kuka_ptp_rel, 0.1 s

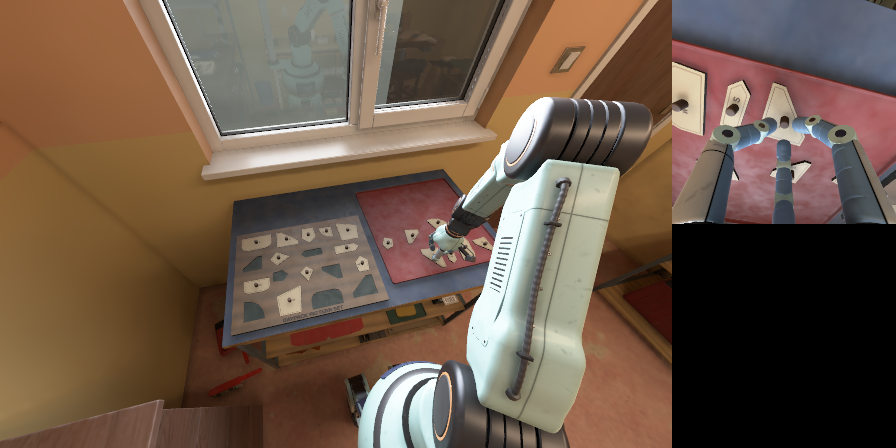R joints 33 39 111 14 20 -120, 383 -265 42, 7 -3 -100, 27 96 -1, 22, tips 0 -18 147, 17 10 147, -17 10 147. Torso joints 289. Base. Head -13 52. Camera 45 193 754, 61 -14 -78, -22 -98 0

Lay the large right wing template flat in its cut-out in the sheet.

PTP_REL {A1 -0.04, A2 0.62, A3 -0.13, A4 0.34, A5 -0.49, A6 -0.32}
GRIP(13.8)
SET_thumb({thumb_x 0.0, thumb_y 2.7, thumb_z -0.4})
SET_index({index_x -2.5, index_y -1.1, index_z -0.5})
SET_middle({middle_x 2.4, middle_y -1.1, middle_z -0.4})
